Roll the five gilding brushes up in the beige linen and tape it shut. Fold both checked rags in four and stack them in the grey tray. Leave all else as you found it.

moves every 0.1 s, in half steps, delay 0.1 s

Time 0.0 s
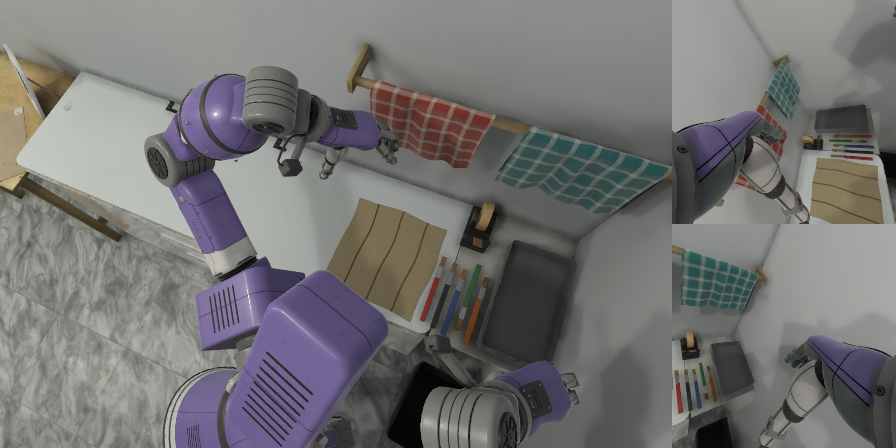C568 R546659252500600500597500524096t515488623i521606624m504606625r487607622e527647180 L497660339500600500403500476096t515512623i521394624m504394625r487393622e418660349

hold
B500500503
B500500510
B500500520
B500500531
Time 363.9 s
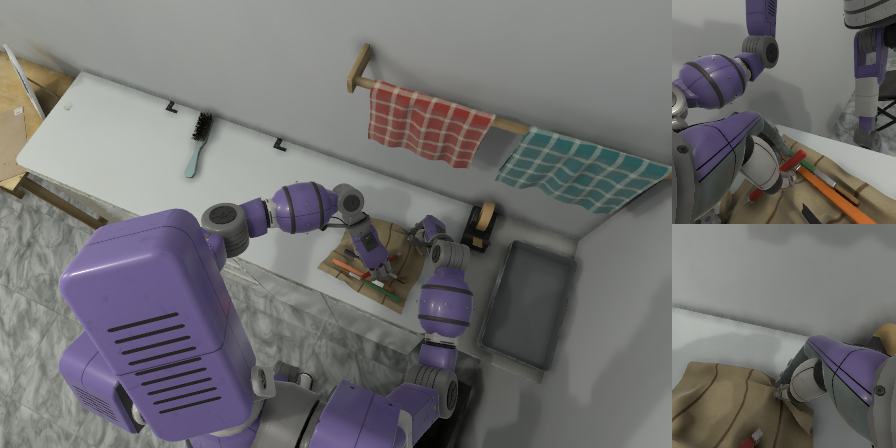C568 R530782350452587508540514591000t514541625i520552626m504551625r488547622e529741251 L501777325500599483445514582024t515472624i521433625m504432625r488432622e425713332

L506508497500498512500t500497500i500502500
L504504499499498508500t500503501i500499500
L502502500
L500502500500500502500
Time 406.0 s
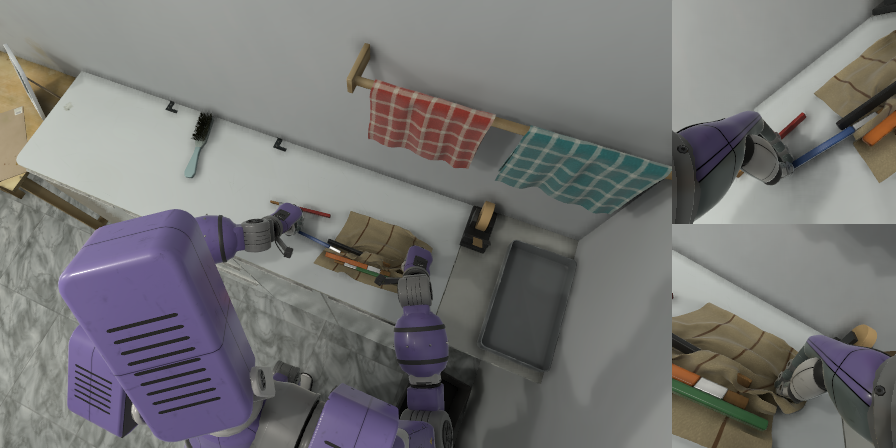C568 R526788330487599506540500591000t515546624i521552626m504545623r487546621e526747230 L448785359500600500454500411000t516458623i521446625m504446626r487451622e365718322

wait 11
Lt502485494
hold
hold
hold
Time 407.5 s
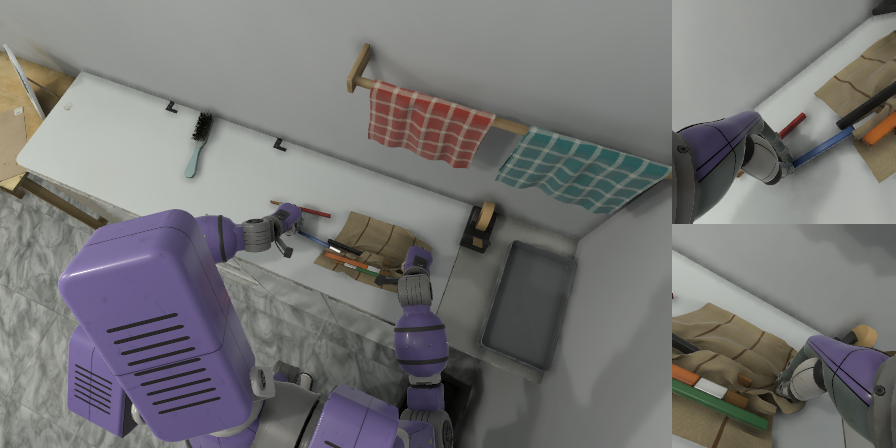C568 R526788330487599506540500591000t515546624i521552626m504545623r487546621e526747230 L448785359500600500454500411000t516458623i521446625m504446625r487451622e365718322

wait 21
L500502500
L500500500
L500498500
L498496502
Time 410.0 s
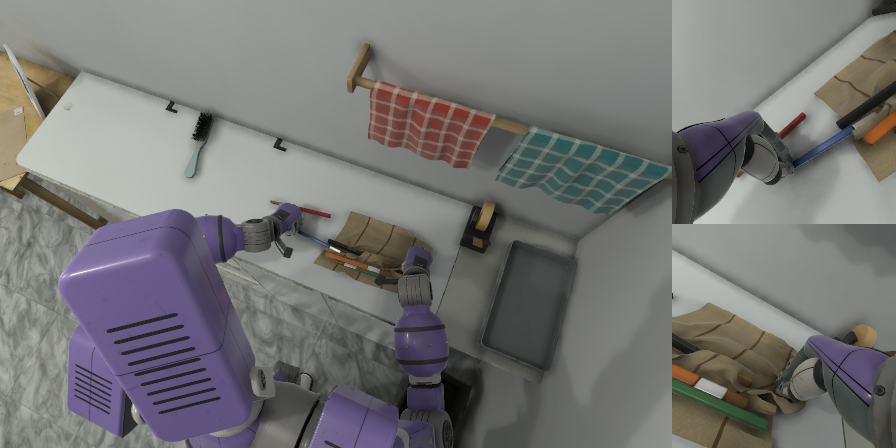C568 R526788330487599506540500591000t515546624i521552626m504545623r487546621e526747230 L448785359500600500454500411000t517458623i521446625m504446625r487451622e365717321

L495498505
L491500506
L489500506
L491500506
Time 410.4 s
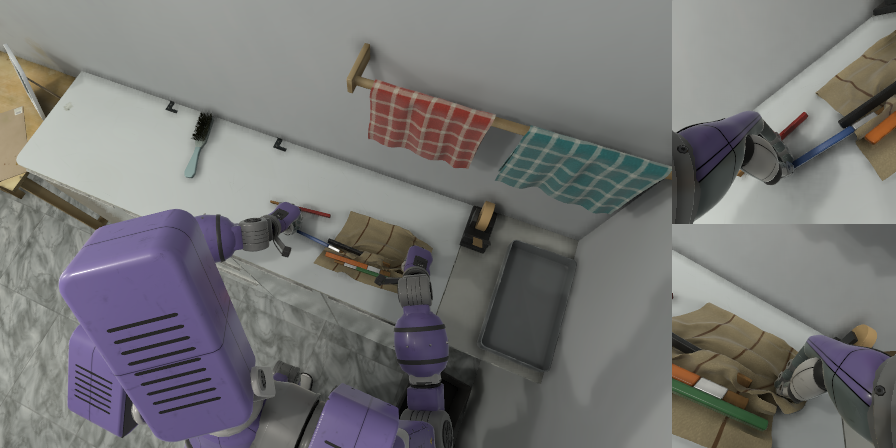C568 R526788330487599506540500591000t515546624i521552626m504545623r487546621e526747230 L447785360500600500454500411000t517458623i521446625m504446625r487451622e364717321

L491500506
L491500506
L491500506
L489502506
